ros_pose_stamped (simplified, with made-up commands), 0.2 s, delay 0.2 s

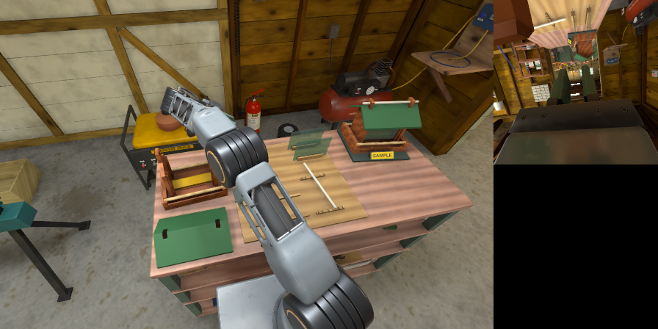R 632 80 1125, 4 -82 -56, 100 5 0, 22. Base. Head -12 48. Camera 17 150 1600, 65 -14 -74, -21 -98 0
pose: {position: {x: 0.6316, y: 0.0802, z: 1.1249}, orientation: {x: 0.611, y: 0.640, z: -0.323, w: 0.337}}
gripper: {position: 0.0217}
base: {forward: 0.0000, left: 0.0000, turn_left: 0.000}
head: {pan: -0.210, tilt: 0.838}

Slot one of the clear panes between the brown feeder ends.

pose: {position: {x: 0.6434, y: -0.0217, z: 1.1160}, orientation: {x: 0.632, y: 0.654, z: -0.288, w: 0.299}}
